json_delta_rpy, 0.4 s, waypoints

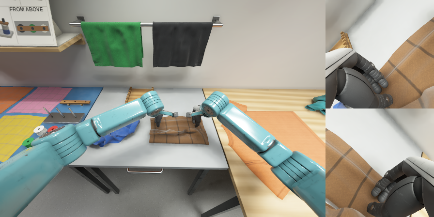R 579 -166 787, -12 0 -99, 99 -1 -12, 12, tips 15 34 124, 21 61 125, 4 60 125. L 581 23 787, -13 1 -99, -99 1 13, 13, tips 15 -33 124, 21 -61 125, 4 -61 125. Base. Head 0 45. Camera 180 0 1290, 71 0 -71, 0 -100 0

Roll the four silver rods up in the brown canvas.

{"right": {"position": {"x": -0.4, "y": -0.1, "z": -9.1}, "rotation": {"roll": 0.0, "pitch": 0.5, "yaw": 0.0}, "grip": 0.16, "thumb": {"thumb_x": 0.1, "thumb_y": -2.8, "thumb_z": 0.3}, "index": {"index_x": 0.0, "index_y": 1.7, "index_z": 0.4}, "middle": {"middle_x": 0.0, "middle_y": 3.0, "middle_z": 0.0}}, "left": {"position": {"x": -0.9, "y": -0.1, "z": -9.3}, "rotation": {"roll": 0.0, "pitch": 0.5, "yaw": 0.0}, "grip": 0.16, "thumb": {"thumb_x": 0.0, "thumb_y": 2.0, "thumb_z": 0.0}, "index": {"index_x": 0.0, "index_y": -2.0, "index_z": 0.0}, "middle": {"middle_x": 0.0, "middle_y": -2.0, "middle_z": 0.0}}, "base": {"forward": 0.1, "left": 0.0, "turn_left": 0.0}, "head": {"pan": 0.1, "tilt": 0.0}}
